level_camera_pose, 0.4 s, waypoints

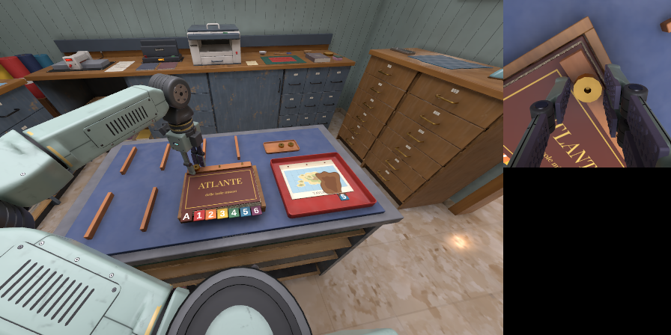R -192 399 408, 0 100 0, 34 0 94, 33. Base. Camera 1350, 0 71 71, 100 0 0
R452600352500600500534500594033 B500500500

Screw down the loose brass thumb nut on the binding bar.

R452600352500600500500500600015
